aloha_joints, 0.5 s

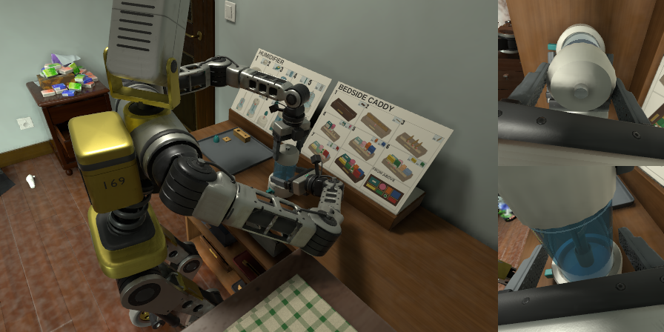R joints 62 29 -86 67 -29 56 80, 478 6 75, -16 94 -31, 99 16 0, 95. L joints 92 12 -91 79 92 -90 155, 477 10 162, 0 1 -100, 100 -3 0, 80. Torso joints 387. Base. Camera -99 -660 759, 43 67 -60, 87 -50 6
[1.602, 0.212, -1.582, 1.377, 1.598, -1.578, 2.707, 0.73, 1.085, 0.504, -1.500, 1.162, -0.508, 0.983, 1.396, 0.86, 0.387, 0.000, 0.000, 0.000]

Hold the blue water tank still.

[1.600, 0.215, -1.582, 1.379, 1.597, -1.575, 2.707, 0.67, 1.083, 0.500, -1.497, 1.154, -0.505, 0.992, 1.389, 0.62, 0.387, 0.000, 0.000, 0.000]
